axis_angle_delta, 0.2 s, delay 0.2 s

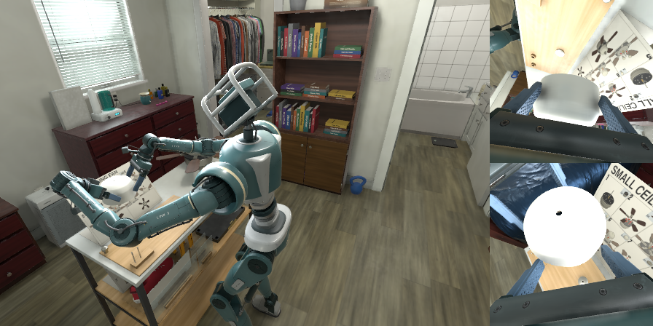R 543 151 282, 29 54 -79, 89 -46 1, 102. L 565 267 282, 6 -63 -77, 100 8 1, 103. Base. Camera -315 828 906, 35 -80 -49, -92 -38 -4

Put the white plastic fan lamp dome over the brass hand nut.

right position: 0.2 0.5 0.3; rotation: 0.88 -0.25 -0.40 1.6; gripper: 10.1
left position: -0.3 -1.0 0.0; rotation: -0.42 0.04 -0.91 1.8; gripper: 10.1
base: -0.1 -3.9 -1.2
